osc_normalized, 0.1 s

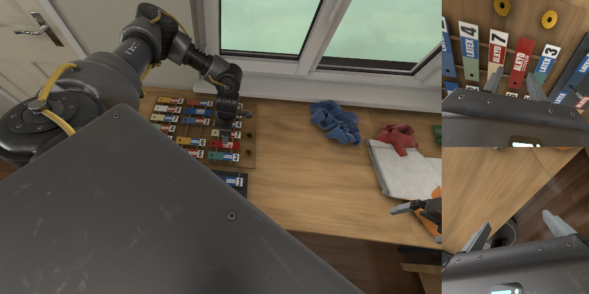R 517 -358 895, 0 0 -100, 0 -100 0, 110. L 447 303 804, -1 0 -100, -83 -55 1, 50. Head 40 60. Camera 101 42 1460, 38 32 -87, 64 -77 0

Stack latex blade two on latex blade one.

[0.000, 0.000, 0.000, 0.000, 0.000, 0.000, -1.00, 0.133, 0.098, -0.028, 0.000, 0.000, 0.000, 0.09, 0.000, 0.000]
